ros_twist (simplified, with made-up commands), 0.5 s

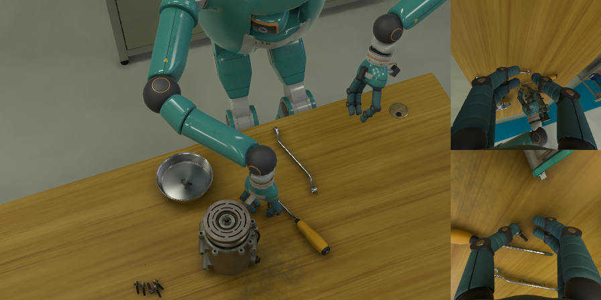R 616 -198 18, 0 0 -100, -75 -66 0, 22, tips 0 -20 146, 12 19 147, -12 19 146. L 497 105 160, 34 -34 -88, 94 21 28, 18, tips 0 18 145, 12 -17 147, -12 -17 147. Camera 1522 -479 1729, -54 12 -83, 28 96 -4

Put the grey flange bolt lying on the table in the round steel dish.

right_twist: {linear: {x: -0.001, y: 0.026, z: 0.037}, angular: {x: 0.00, y: 0.00, z: 0.18}}
right_gripper: {position: 0.022}
right_thumb: {thumb_x: 0.000, thumb_y: 0.000, thumb_z: 0.000}
right_index: {index_x: 0.000, index_y: 0.000, index_z: 0.000}
right_middle: {middle_x: 0.000, middle_y: 0.000, middle_z: 0.000}
left_twist: {linear: {x: 0.000, y: 0.000, z: 0.000}, angular: {x: 0.00, y: 0.00, z: 0.00}}
left_gripper: {position: 0.018}
left_thumb: {thumb_x: 0.000, thumb_y: 0.000, thumb_z: 0.000}
left_index: {index_x: 0.000, index_y: 0.000, index_z: 0.000}
left_middle: {middle_x: 0.000, middle_y: 0.000, middle_z: 0.000}
